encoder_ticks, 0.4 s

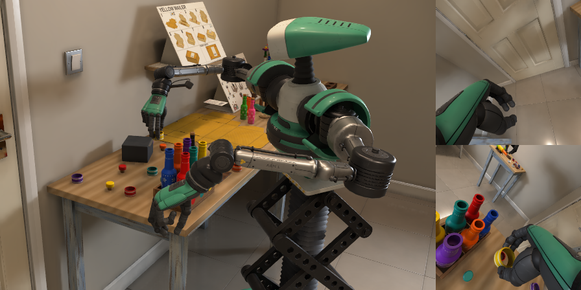R joints 78 87 -67 112 112 -63 -38, 442 -303 219, 1 -1 -100, 52 85 0, 32, tips 15 21 124, 24 69 125, 6 69 125, -10 42 56, -22 42 51. L joints 94 77 -80 95 93 -59 -5, 553 379 242, 1 0 -100, -93 36 -1, 13, tips 15 -33 124, 24 -61 125, 6 -61 125, -10 -40 66, -21 -40 59. Torso joints 242. Base. Camera 777 1304 822, -31 -88 -36, -95 31 5
2932,3038,1281,3327,3318,1335,1612,32,15,21,124,24,69,125,6,69,125,-10,42,56,-22,42,51,3114,2928,1138,3124,3102,1374,1994,13,15,-33,124,24,-61,125,6,-61,125,-10,-40,66,-21,-40,59,242,0,0,2048

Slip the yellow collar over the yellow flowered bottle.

2928,3134,1312,3520,3441,1280,1477,17,16,40,120,23,60,123,6,61,123,-11,43,56,-22,42,51,3114,2928,1139,3125,3102,1374,1994,13,15,-33,124,24,-61,125,6,-61,125,-10,-40,66,-21,-40,59,242,0,0,2048
